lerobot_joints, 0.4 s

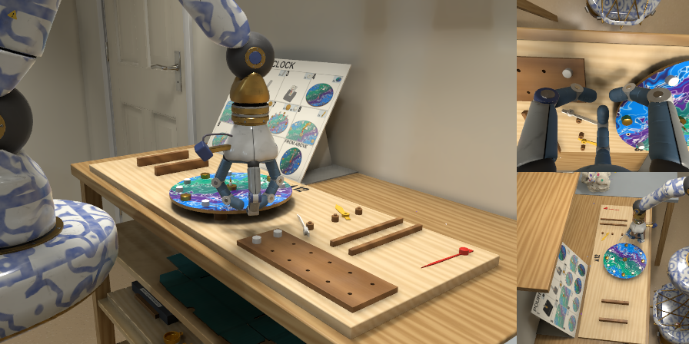R joints 14 19 -7 122 4 40 -85, 410 -126 57, -1 1 -100, 47 88 0, 21, tips 0 -18 132, 16 9 133, -16 9 132. Torso joints 490. Base. Camera -52 -783 355, 57 78 -28, 81 -59 -1
{"j1.pos": 14.0, "j2.pos": 19.0, "j3.pos": -6.7, "j4.pos": 122.3, "j5.pos": 3.7, "j6.pos": 39.5, "j7.pos": -85.4, "grip.pos": 15, "thumb_x.pos": 0.0, "thumb_y.pos": -18.3, "thumb_z.pos": 132.4, "index_x.pos": 16.4, "index_y.pos": 9.3, "index_z.pos": 132.7, "middle_x.pos": -15.6, "middle_y.pos": 9.2, "middle_z.pos": 132.4, "t1.pos": 490.3, "forward.pos": 0.0, "left.pos": 0.0, "turn_left.pos": 0.0}

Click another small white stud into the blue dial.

{"j1.pos": 20.1, "j2.pos": 26.5, "j3.pos": -7.7, "j4.pos": 115.6, "j5.pos": 5.5, "j6.pos": 38.8, "j7.pos": -91.5, "grip.pos": 15, "thumb_x.pos": 0.0, "thumb_y.pos": -18.5, "thumb_z.pos": 131.9, "index_x.pos": 16.4, "index_y.pos": 9.1, "index_z.pos": 132.8, "middle_x.pos": -15.3, "middle_y.pos": 9.4, "middle_z.pos": 132.0, "t1.pos": 489.9, "forward.pos": 0.0, "left.pos": 0.1, "turn_left.pos": 0.0}
